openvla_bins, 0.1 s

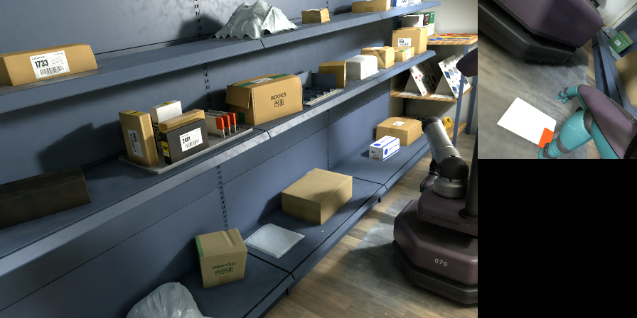R 1099 231 2133, 8 91 41, -72 33 -61, 95, tips 15 -8 124, 24 102 125, 7 102 125, -9 40 66, -21 39 60. Base. Camera 1258, -10 -92 -39

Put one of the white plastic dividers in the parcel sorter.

128 132 130 128 128 128 250 128 128 128 128 128 128 128 128 128 128 128 128 128 128 128 128 128 128
